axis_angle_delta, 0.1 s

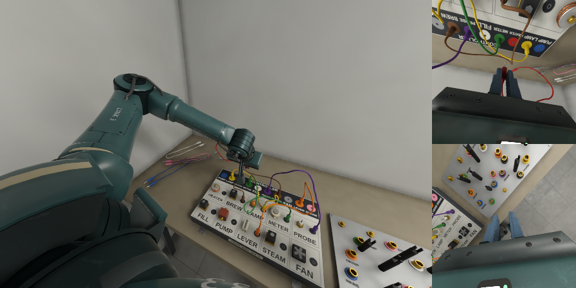R 350 -229 186, 24 -10 -97, -40 -92 -1, 22. L 498 239 148, 54 13 -83, -22 98 1, 11. Base. Head 40 34. Camera 97 57 537, 63 53 -56, 64 -76 0

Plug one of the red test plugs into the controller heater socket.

right position: 0.0 0.0 0.0
left position: -0.1 0.2 -3.4; rotation: -0.89 -0.21 0.42 0.2; gripper: 0.0
base: 0.0 0.0 0.0
